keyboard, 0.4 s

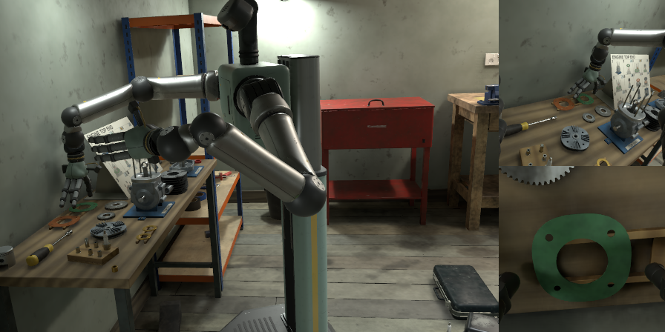R -658 551 1638, 0 100 -1, -13 -1 -99, 107, tips 0 -63 145, 23 102 129, 0 62 147, -23 102 129. L -320 224 1113, -67 7 74, 72 -18 67, 126, tips 0 76 145, 23 -74 147, 0 -74 147, -23 -74 147. Base. Camera 596, -1 27 96, 100 5 0

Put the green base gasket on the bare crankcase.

R> d1 f18 s1 x1 thumb 0 -4 -1 index 0 2 -2 middle 0 6 -2 ring 0 0 -1
